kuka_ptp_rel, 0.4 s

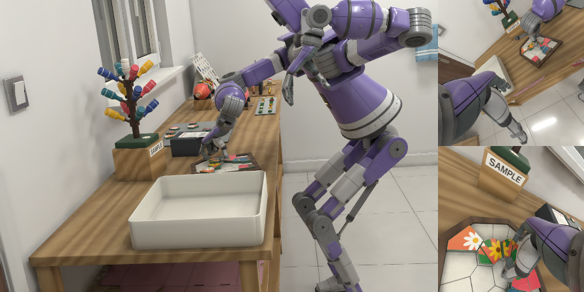R joints 107 -7 -92 77 48 -104 123, 503 116 21, -8 6 -100, 76 -64 -10, 23, tips 17 20 107, 17 72 108, 6 45 63, -10 43 55. L joints 101 134 -43 134 116 -79 -4, 231 412 285, -27 18 -94, -94 16 30, 96, tips 15 12 123, 21 -106 124, 4 -106 125, -12 -107 122. Torso joints 319. Base. Camera 669 1820 560, -10 -96 -27, -99 14 -11

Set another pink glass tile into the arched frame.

R: PTP_REL {A1 0.08, A2 -0.45, A3 -1.33, A4 -0.93, A5 0.55, A6 1.29, A7 0.51}
R: GRIP(8.5)
L: PTP_REL {A1 -0.01, A2 -0.01, A3 -0.05, A4 0.06, A5 -0.05, A6 0.05, A7 0.04}
